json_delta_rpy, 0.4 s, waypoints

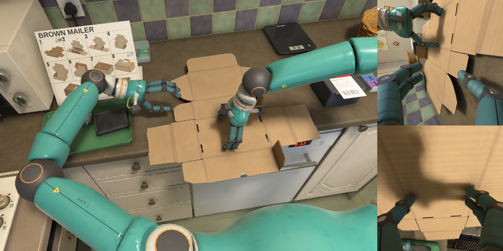R 450 36 968, 12 26 -96, -99 -3 -13, 96, tips 0 -58 145, 12 56 145, -12 56 147. L 550 192 1037, -2 -88 -47, 5 47 -88, 65, tips 0 42 145, 12 -41 146, -12 -41 146. Base. Camera -15 184 1617, 62 -5 -79, -14 -99 -5

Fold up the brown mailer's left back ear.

{"right": {"position": {"x": -3.5, "y": -0.8, "z": -7.4}, "rotation": {"roll": -0.1, "pitch": -7.3, "yaw": 0.1}, "thumb": {"thumb_x": 0.0, "thumb_y": 0.5, "thumb_z": 0.3}, "index": {"index_x": 0.0, "index_y": -0.1, "index_z": 1.1}, "middle": {"middle_x": 0.0, "middle_y": -0.1, "middle_z": -0.1}}, "left": {"position": {"x": 3.6, "y": 1.4, "z": -30.6}, "rotation": {"roll": -1.6, "pitch": 2.8, "yaw": 3.2}, "thumb": {"thumb_x": 0.0, "thumb_y": -0.1, "thumb_z": -0.6}, "index": {"index_x": 0.0, "index_y": -0.3, "index_z": 0.0}, "middle": {"middle_x": 0.0, "middle_y": -0.3, "middle_z": 0.0}}}
